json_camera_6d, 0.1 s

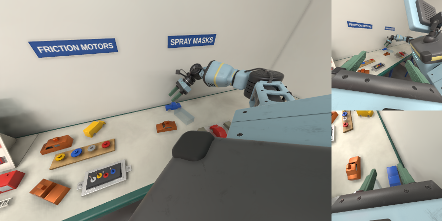R 40 -86 701, -68 65 34, -20 -61 76, 58. L -376 200 -92, 45 -51 73, 89 34 -31, 110. Base. Head -55 39. Camera 475, 0 -78 -63
{"right": {"position": [0.040, -0.086, 0.701], "rotation": [-0.701, -0.454, -0.550, -0.204, -0.611, 0.765], "gripper": 0.058}, "left": {"position": [-0.376, 0.200, -0.092], "rotation": [0.086, -0.793, -0.603, 0.888, 0.335, -0.314], "gripper": 0.110}, "base": [0.000, 0.000, 0.000], "head": [-0.959, 0.683]}

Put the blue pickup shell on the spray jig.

{"right": {"position": [0.050, -0.093, 0.721], "rotation": [-0.710, -0.427, -0.560, -0.230, -0.611, 0.758], "gripper": 0.058}, "left": {"position": [-0.376, 0.200, -0.092], "rotation": [0.086, -0.793, -0.603, 0.888, 0.336, -0.314], "gripper": 0.110}, "base": [0.000, 0.000, 0.000], "head": [-0.959, 0.683]}
